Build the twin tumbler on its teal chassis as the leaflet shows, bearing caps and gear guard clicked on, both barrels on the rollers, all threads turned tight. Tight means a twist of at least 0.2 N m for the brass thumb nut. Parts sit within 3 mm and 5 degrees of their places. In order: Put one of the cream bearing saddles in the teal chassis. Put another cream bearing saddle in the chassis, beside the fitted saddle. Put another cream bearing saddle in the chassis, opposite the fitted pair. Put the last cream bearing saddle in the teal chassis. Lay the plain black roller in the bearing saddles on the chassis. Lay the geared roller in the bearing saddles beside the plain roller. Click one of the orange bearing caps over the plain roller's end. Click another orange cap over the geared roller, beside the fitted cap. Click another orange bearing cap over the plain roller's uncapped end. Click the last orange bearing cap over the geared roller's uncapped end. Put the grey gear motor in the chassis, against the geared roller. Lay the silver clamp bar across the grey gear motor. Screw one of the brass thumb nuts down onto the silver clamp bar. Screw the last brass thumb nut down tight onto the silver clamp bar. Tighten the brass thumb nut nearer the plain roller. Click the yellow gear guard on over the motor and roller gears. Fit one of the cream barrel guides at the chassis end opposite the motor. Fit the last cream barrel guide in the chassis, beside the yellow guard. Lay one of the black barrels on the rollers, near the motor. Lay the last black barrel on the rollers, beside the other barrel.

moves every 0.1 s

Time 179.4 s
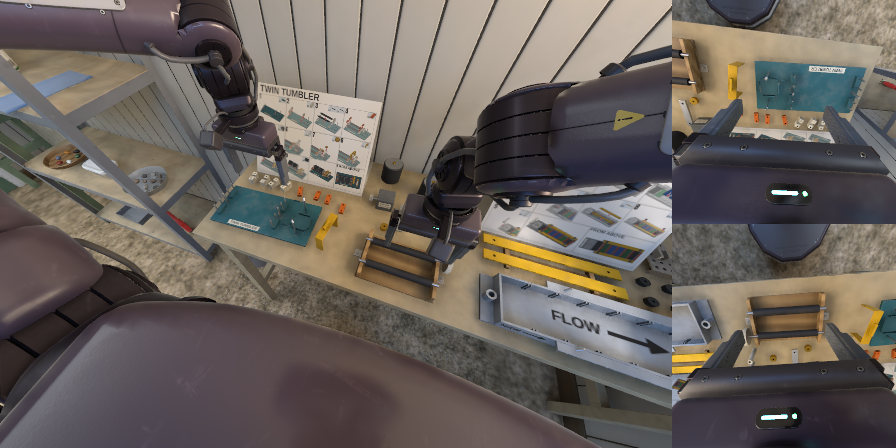C556 R540600302500600500406500533110e576484249 L456592346500600500406500533110e402505296 E519556

R501499499 L501499498
L500499498
L499499499
R500500498 L496498499500501499500
L493497499500501498500
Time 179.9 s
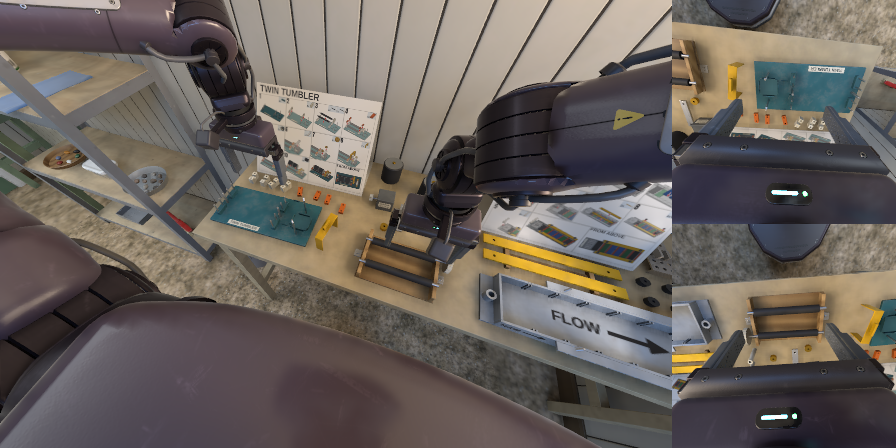C556 R540600302500600500406500533110e576484249 L455591346501600500406501534110e401505295 E519556

L491497499500502498500
L489497498500503497500
L488497498500503496500e489505491
L486498497500504495500e488506489
L486499496500505494500e485509488
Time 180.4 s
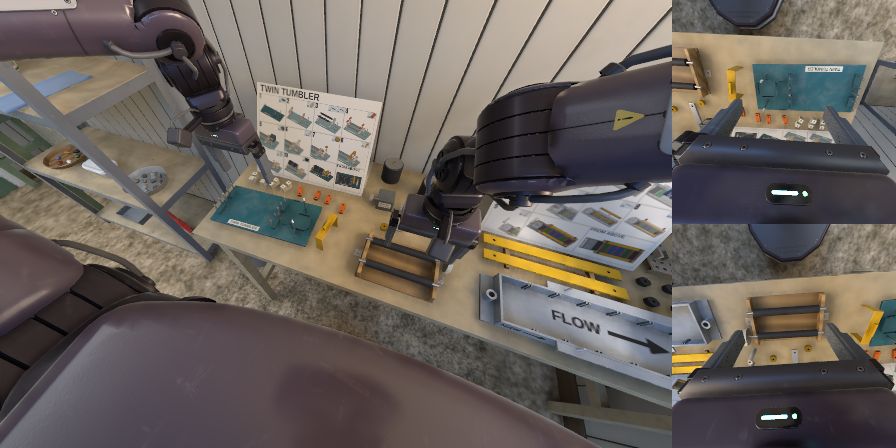C556 R540600302500600500406500533110e576484249 L448590346509600499409509540110e394509290 E519556

L487501495499506493500e484513489
L488502494499507492500e483516489
L490504492500509491500e483519489
L494505491500510489500e483522489
L498507490500512488500e484525491
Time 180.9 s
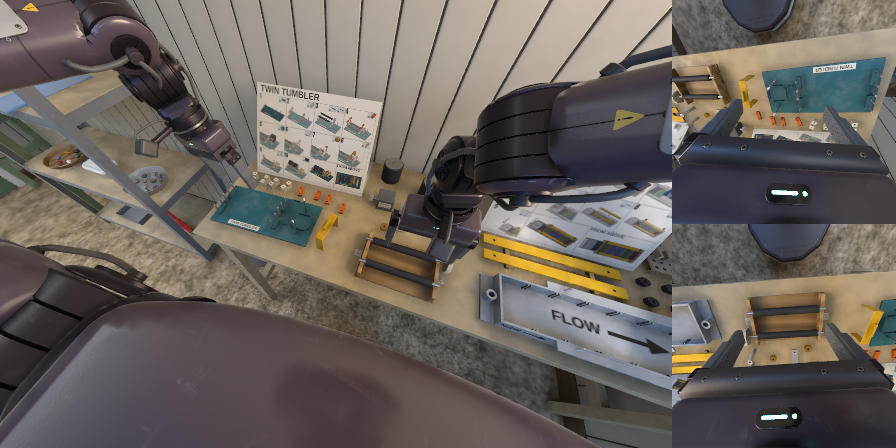C556 R540600302500600500406500533110e576484249 L443593342528596495420526554110e384520283 E519556

L503509489501514487500e486528493
L509510488502516486500e488531496
L514511488503517486500e491532499
L518512490504517486500e494533502
L520513492504515487500e497533505
